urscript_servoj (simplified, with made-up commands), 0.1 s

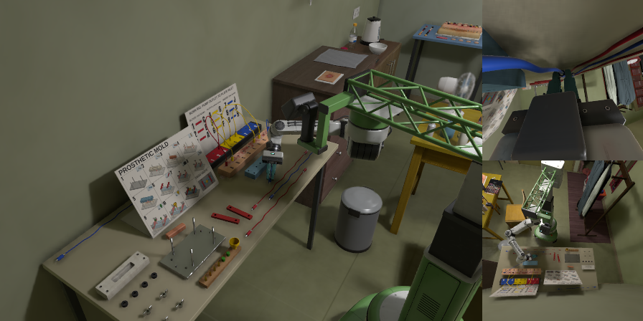R joints 55 69 -94 110 119 -79 103, 704 102 24, -49 61 -63, -78 -63 0, 11. Torso joints 362. Base. Camera -275 1103 1086, 63 -53 -57, -65 -76 -1
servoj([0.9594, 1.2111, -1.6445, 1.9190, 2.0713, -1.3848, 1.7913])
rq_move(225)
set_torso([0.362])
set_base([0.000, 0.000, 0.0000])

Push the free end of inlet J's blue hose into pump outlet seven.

servoj([0.9384, 1.2877, -1.6378, 1.9876, 2.0212, -1.3553, 1.8545])
rq_move(254)
set_torso([0.363])
set_base([0.000, 0.000, -0.0004])
